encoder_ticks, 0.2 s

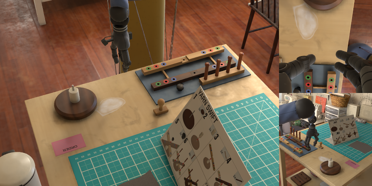R joints 115 37 -119 110 -72 15 -34, 729 -209 1048, -1 0 -100, -97 -24 1, 46, tips 0 -35 176, 15 33 178, -15 33 178. Torso joints 740. Base. Camera 2104 -316 2163, -72 9 -69, 15 99 -2
3361,2472,696,3298,1231,2215,1660,46,0,-35,176,15,33,178,-15,33,178,740,0,0,2048

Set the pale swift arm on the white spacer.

3348,2432,719,3326,1242,2205,1727,45,0,-35,177,15,33,178,-15,32,178,741,0,0,2048
